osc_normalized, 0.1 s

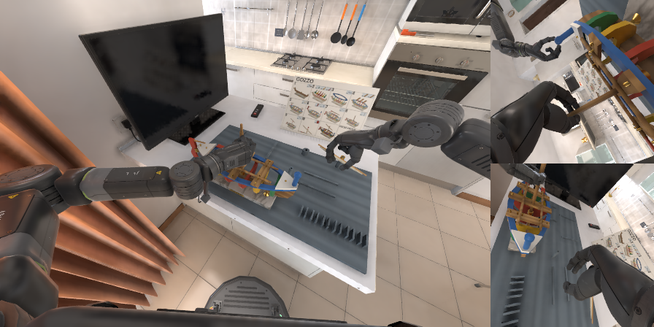R 435 -266 1115, 0 0 -100, 84 55 0, 24, tips 15 27 124, 24 66 125, 6 66 125, -10 40 66, -22 39 60. L 483 35 1143, 99 -6 -11, 6 100 -2, 8, tips 16 -35 124, 24 -58 125, 7 -58 125, -10 -43 56, -22 -42 51. Base. Head 3 47. Camera 71 3 1486, 68 3 -73, 5 -100 0

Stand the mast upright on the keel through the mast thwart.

[0.000, 0.000, 0.000, 0.000, 0.000, 0.000, 0.51, 0.000, 0.000, 0.000, 0.000, 0.000, 0.000, 0.000, 0.000, 0.000, 0.000, 0.000, 0.000, 0.000, 0.000, 0.000, 0.000, 0.000, 0.000, 0.000, 0.000, 0.000, 1.00, -0.007, 0.027, 0.008, 0.004, -0.016, 0.005, 0.002, -0.014, 0.005, 0.000, 0.000, 0.000, 0.000, 0.000, 0.000, 0.000, 0.000, 0.000, 0.000, 0.000]
